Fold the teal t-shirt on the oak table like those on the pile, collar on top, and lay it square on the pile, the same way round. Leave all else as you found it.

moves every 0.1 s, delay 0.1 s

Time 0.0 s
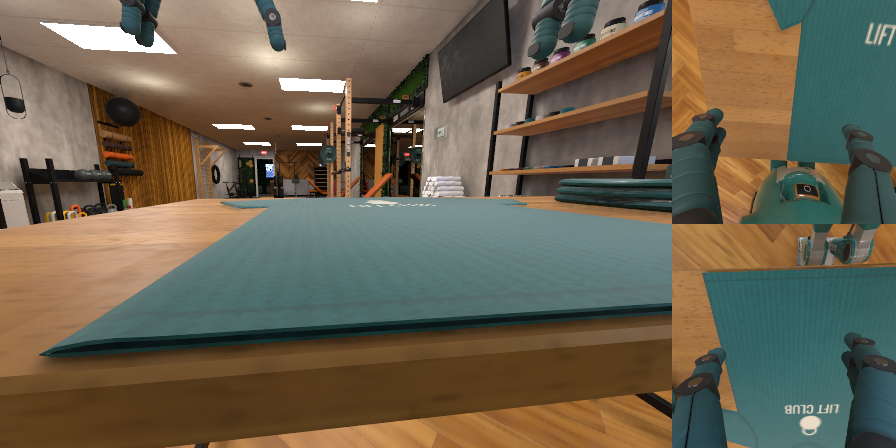C510 R558473302501600500401501486126t500425646i512574647m488574647e624437276 L465457326501600500599499514126t500575645i512426647m488426647e409420281 E492510

hold
R500498500 L500498500
R500494500e500497502 L500494499e500501504
R500488499e500493503 L500488499e499499506
R500483499e500488502 L500482500e500494505
R500478500501500500500e499484502 L500478499e502489503
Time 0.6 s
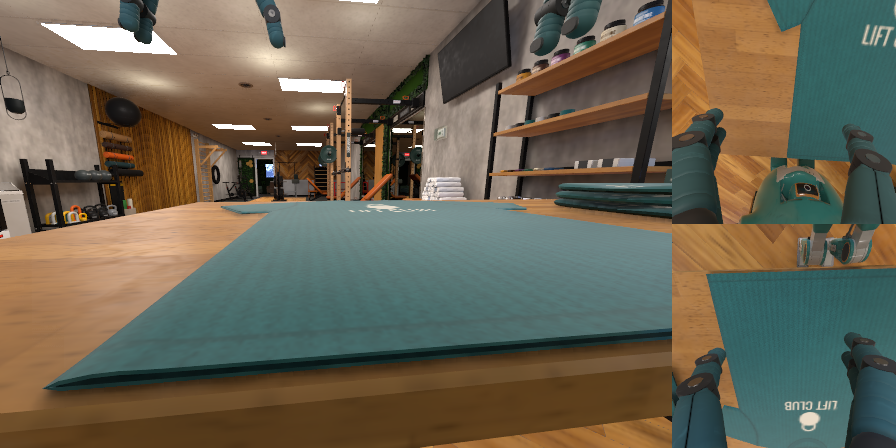C510 R558472302501600500401501486126t500425646i512574647m488574647e624439276 L465456325501600501599499514126t500575645i512426647m488426647e409424282 E492510

R500473500e498482503 L501473499501500500500e504486502
R500474500e498482502 L500474500e504484501
R500478499e499483501 L500479500e503485500
R500481499e499483500 L500481500e503484500
R500482500e500482499 L500482499e502484499
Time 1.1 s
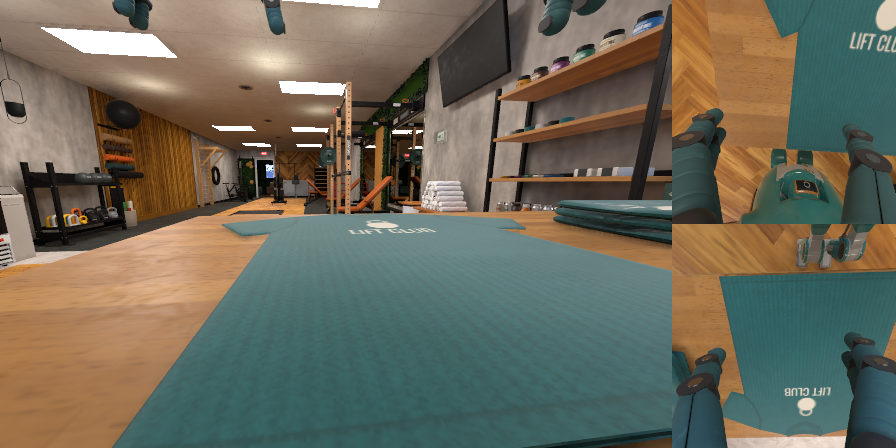C510 R559470301501600501401501486126t500425646i512574647m488574647e623441276 L465453324501600502599499514126t500575645i512426647m488426647e411427282 E492510

R500480500e499481499 L500480499e502483498
R500480500501500500500e500481499 L500479499e503482498
R500479500e500480498 L500479499e503480497
R500478499e499479497 L500478500501500500500e503479496
R500479499e499480497 L500479500e503480496
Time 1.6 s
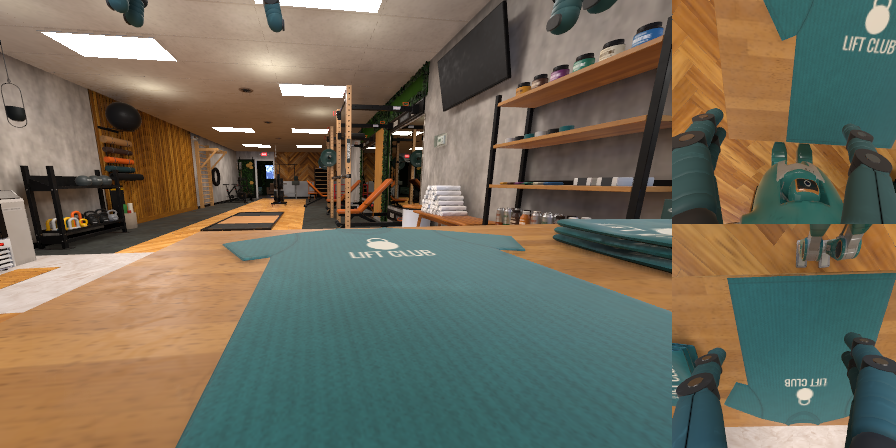C510 R559470299501600502401501486126t500425646i512574647m488574647e623442274 L465453322501600502599499514126t500575645i512426647m488426647e412429279 E492510

R500480500e500480497 L500480499e504481496
R500480500e500479496 L500480499e504479494
R500481499501500500500e500479495 L500481499e504478493
R500480499e499478494 L500480499e506478492
R500480500e498479495 L500481500e507479492
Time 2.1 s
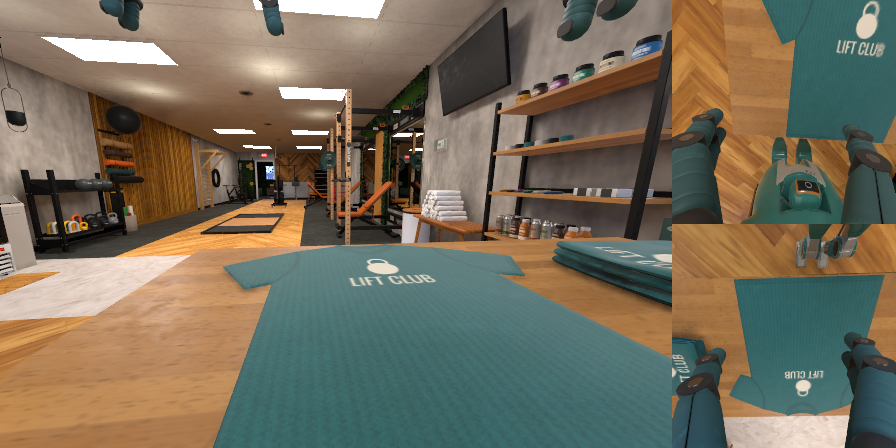C510 R559473297501600502401501486126t500425646i512574647m488574647e623445270 L465456320501600503599499514126t500575645i512426647m488426647e415431274 E492510

R500482501e497483496 L500484501e508482491
R500485501499500500500e497483495 L500486501e510482489
R500490502e497485493 L500491502499500500500e512484488
R499497502499500500500e496495499 L499499503e510494494
R499502503498500500500e497504504 L499505504498500500500
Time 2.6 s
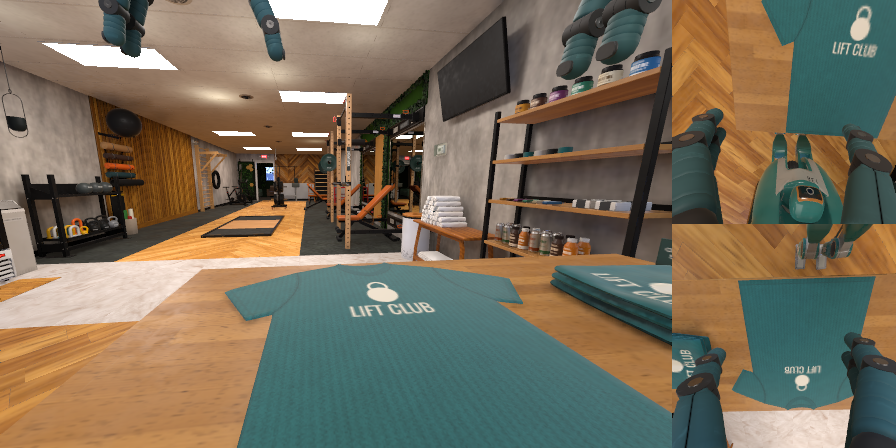C510 R559480296501600501401501486126t500425646i512574647m488574647e622450266 L466463319501600502599499514126t500575645i512426647m488426647e420436268 E492510

R500503503e498505505 L499506503
hold
hold
hold
E497503
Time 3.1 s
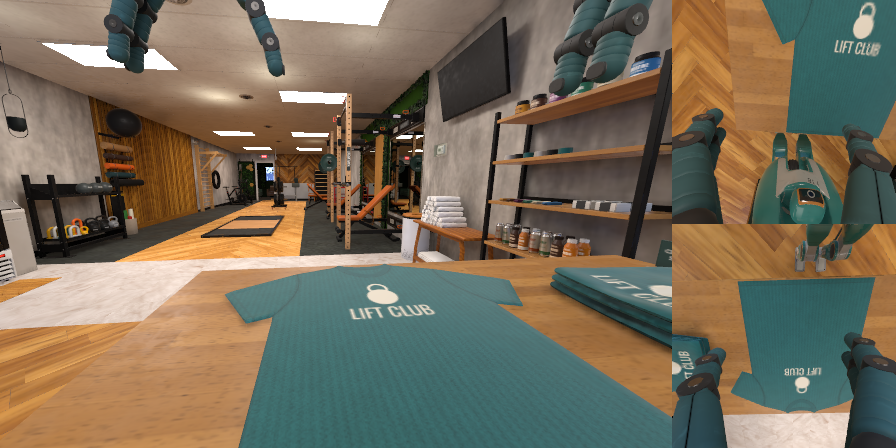C510 R559482297501600500401501486126t500425646i512574647m488574647e621452267 L465465320501600500599499514126t500575645i512426647m488426647e421437268 E492510

E482521
E459548
E440570
E437574
E454554
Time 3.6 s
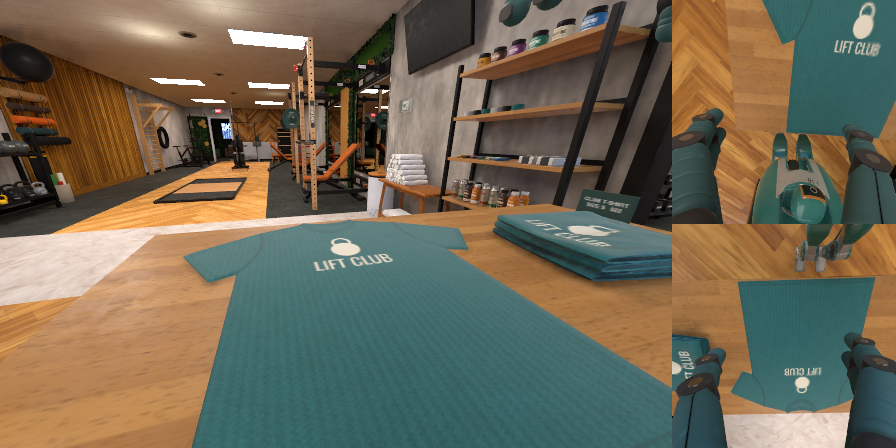C522 R546477306501600500405501469126t500425646i512574647m488574647e612447288 L450461313501600500595499531126t500575645i512426647m488426647e415433254 E482522

hold
hold
hold
hold
hold
L500499500
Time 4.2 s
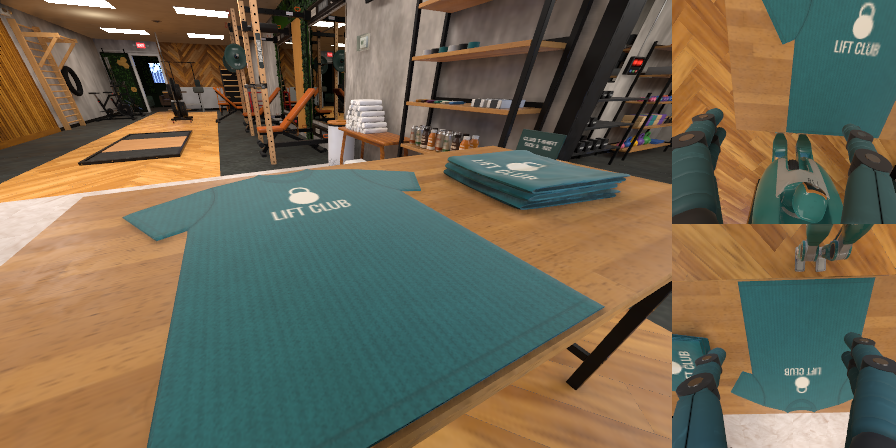C530 R536474312501600500409501458126t500425646i512574647m488574647e604444302 L440457307501600501591499542126t500575645i512426647m488426647e413429244 E475530

hold
E511502
E535505
E568510
E600514
E626518
E643520
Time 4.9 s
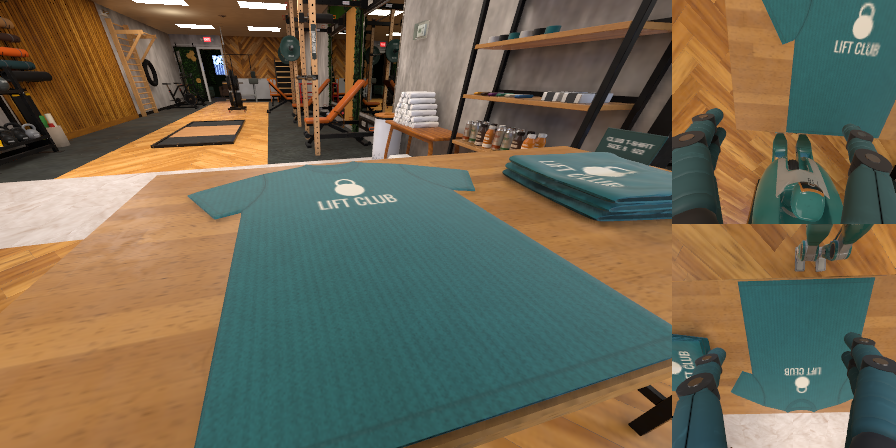C532 R555473301501600500402501480126t500425646i512574647m488574647e618443276 L460457319501600500598499520126t500575645i512426647m488426647e419429264 E489532

E650521
E644520
E627518
E600514
E566509
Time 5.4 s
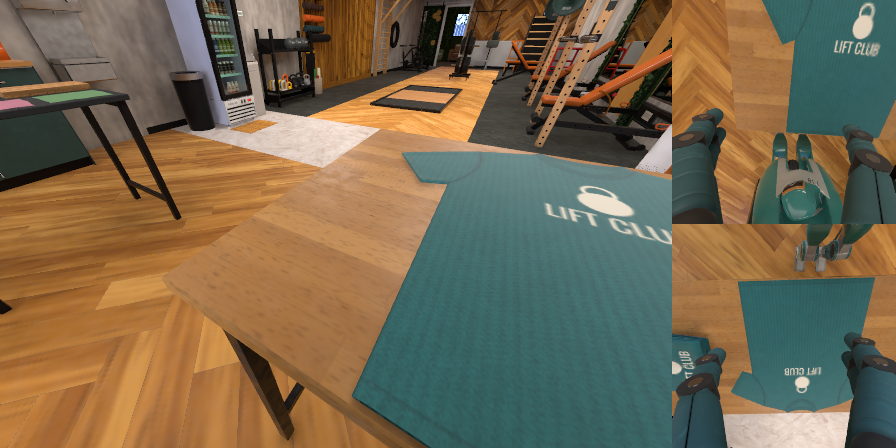C538 R590471244500600499416501554126t500425646i512574647m488574647e618441181 L534454323501600500584499446126t500575645i512426647m488426647e467426312 E533538

hold
hold
hold
hold
hold
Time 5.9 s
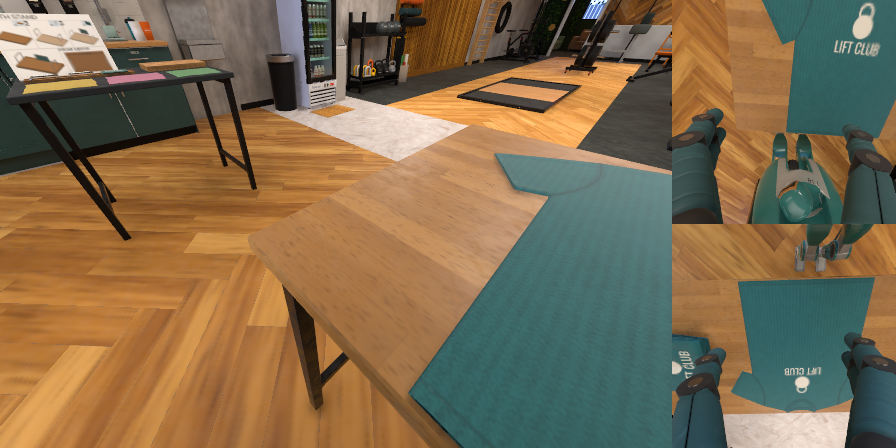C540 R591470223500600499430501572126t500425646i512574647m488574647e604440156 L555454313501600500570499428126t500575645i512426647m488426647e486426318 E546540

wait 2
B499501500
B498504500
B495508500
B492512500
B490516500
B488520500
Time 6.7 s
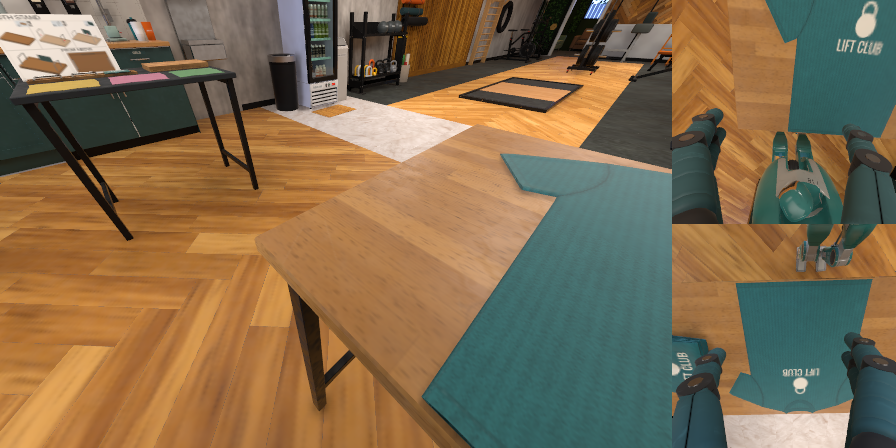C540 R591470223500600499430501572126t500425646i512574647m488574647e603440156 L555454313501600500570499428126t500575645i512426647m488426647e486426318 E546540

B486523500
B484526500
B482529500
B481532500
B480533500
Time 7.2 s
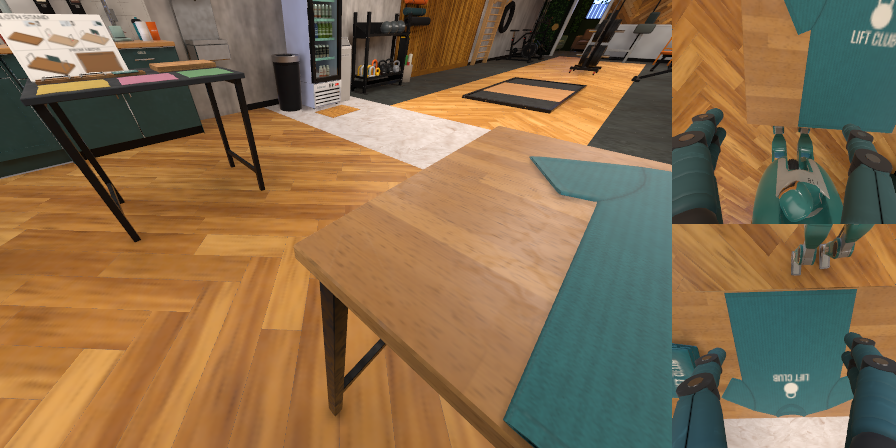C540 R591470223500600499430501572126t500425646i512574647m488574647e603440156 L555454313501600500570499428126t500575645i512426647m488426647e486426318 E546540

B478535500
B477537500
B477538500
B477537501
B477537501
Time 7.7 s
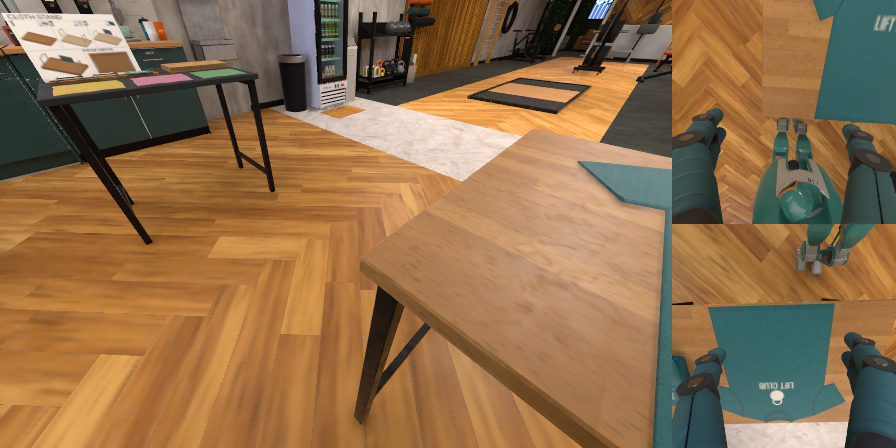C540 R591470223500600499430501572126t500425646i512574647m488574647e604440156 L555454313501600500570499428126t500575645i512426647m488426647e487426318 E546540

B477537500
B478537500
B478536500
B479534500
B481531500
